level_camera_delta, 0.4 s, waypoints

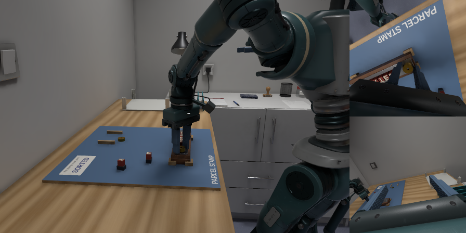R 295 45 1153, -100 7 -1, -1 4 100, 110. L 21 306 712, 0 100 0, -68 0 -74, 32. Base. Camera 363, 0 29 96, 100 -1 0

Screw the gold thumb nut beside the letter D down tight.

L500500500500398500500 B500500500
